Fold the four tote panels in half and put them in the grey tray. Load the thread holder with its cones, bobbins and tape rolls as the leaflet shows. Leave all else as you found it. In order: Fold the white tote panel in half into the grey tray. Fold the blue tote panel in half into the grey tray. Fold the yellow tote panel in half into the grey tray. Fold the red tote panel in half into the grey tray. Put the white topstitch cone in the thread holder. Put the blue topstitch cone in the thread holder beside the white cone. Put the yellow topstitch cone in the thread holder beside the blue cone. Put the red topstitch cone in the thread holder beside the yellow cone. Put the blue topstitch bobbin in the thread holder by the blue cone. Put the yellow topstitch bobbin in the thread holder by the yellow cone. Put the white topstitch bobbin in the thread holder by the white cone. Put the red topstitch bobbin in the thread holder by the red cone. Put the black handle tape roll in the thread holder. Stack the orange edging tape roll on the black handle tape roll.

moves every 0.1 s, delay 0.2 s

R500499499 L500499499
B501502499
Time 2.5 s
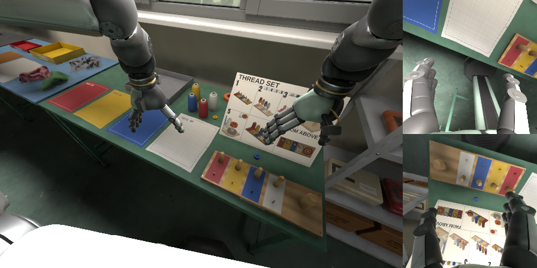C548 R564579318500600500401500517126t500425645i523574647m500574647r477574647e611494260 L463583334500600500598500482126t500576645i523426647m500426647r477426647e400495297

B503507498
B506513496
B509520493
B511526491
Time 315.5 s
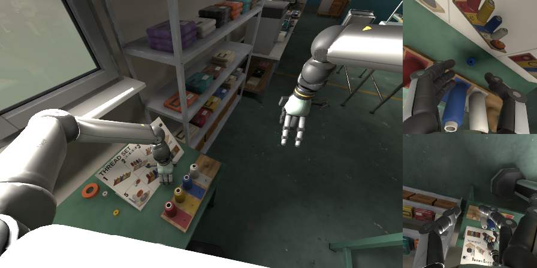C548 R582606356501600503483503401034t500473645i523603629m500525647r477602630e608517285 L455691343500600500501500600057t500538645i523464647m500463647r477464647e402574319

L500519499
L500512499
L500505499500500500500
Le505498503
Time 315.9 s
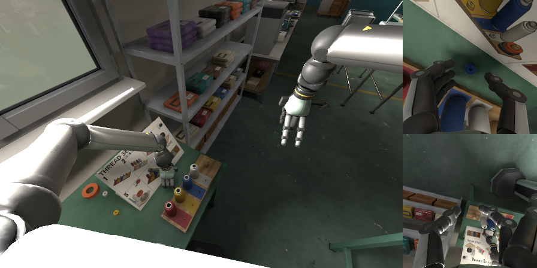C548 R582606356501600503483503401034t500473645i523603629m500525647r477602630e608517285 L455701343500600500501500600057t500538645i523464647m500463647r477464647e405580318

hold
hold
L500499498
L500500498t500497500i500503500m500503500r500503500
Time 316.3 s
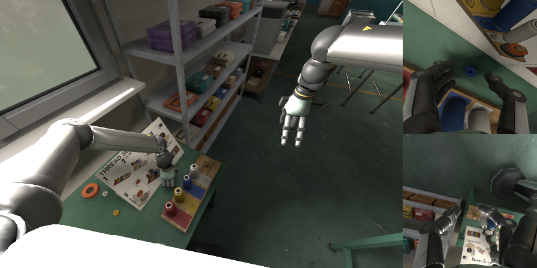C548 R582606356501600503483503401034t500473645i523603629m500525647r477602630e608517286 L455702344500600500502500600057t500538645i523464647m500463647r477464647e405579319

L500502499t500495500i500505500m500505500r500505500
L500503499t500495500i500505500m500505500
L500503499t500495500i500505500m500505500r500505500
L500503499t500495500i500505500m500505500r500505500
L500503499t500498500i500501500m500501500r500501500
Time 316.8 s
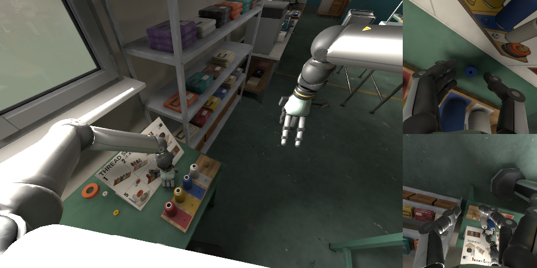C548 R582606356501600503483503401034t500473645i523603629m500525647r477602630e608517286 L455703343500600500502500600049t500534645i523468647m500468647r477468647e406580319

L500503499t500493498i500503499m500504499r500503499
L500503499t500498500i500501500m500502500r500501500
L500504499t500496500i500503500m500503500r500502500
L500504499t500500501i500500501m500501500r500500501
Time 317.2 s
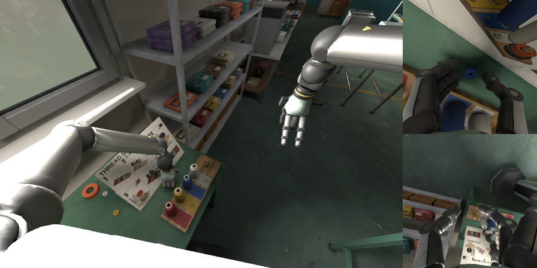C548 R582606356501600503483503401034t500473645i523603629m500525647r477602630e608517286 L455705343500600500502500600041t500530644i523472646m500471646r477472646e407581319

L500503499
L500503499i500499500
L500499499t500501500
Lr500501500
